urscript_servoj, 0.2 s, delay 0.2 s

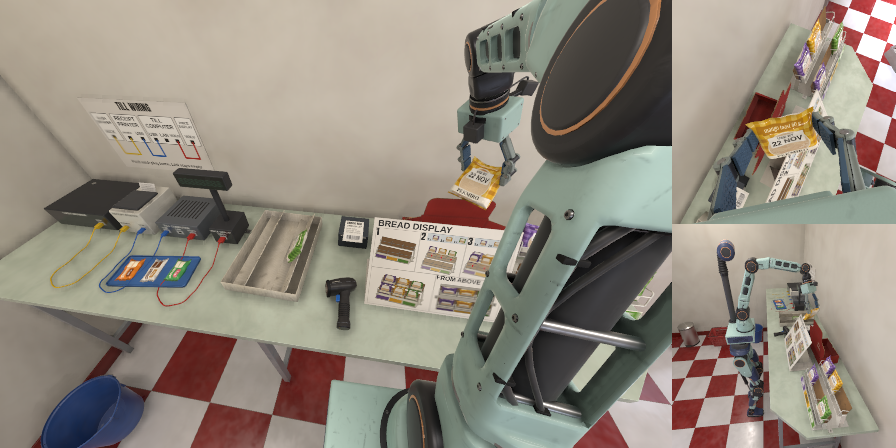R joints 1 13 -7 87 -23 67 50, 541 -170 428, 18 -42 -89, -79 -60 12, 89. Torso joints 436. Base. Camera 1 144 726, 71 8 -70, 12 -99 0
servoj([0.0114, 0.2238, -0.1260, 1.5227, -0.4052, 1.1733, 0.8801])
rq_move(90)
set_torso([0.436])
set_base([0.000, 0.000, 0.0000])

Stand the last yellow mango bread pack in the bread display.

servoj([0.2644, 0.2361, -0.1801, 1.5632, -0.2361, 0.9062, 0.4271])
rq_move(91)
